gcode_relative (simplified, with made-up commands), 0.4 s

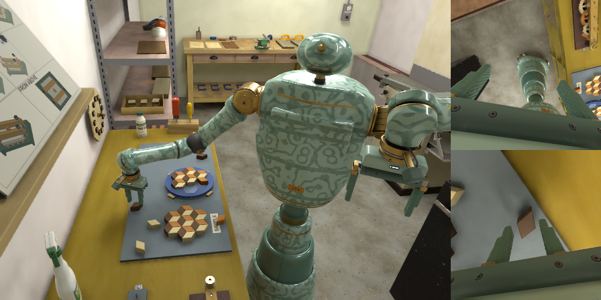R 286 -630 62, 0 0 -100, 12 -99 0, 43. L 481 200 502, 0 0 -100, 0 -100 0, 110. Base. Camera 1087 69 935, -80 -30 -52, -37 93 4

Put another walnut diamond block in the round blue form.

T1 G91 G1 X-0.6 Y0.3 Z-14.4 A-0.1 B-0.1 C0.0 S43.1
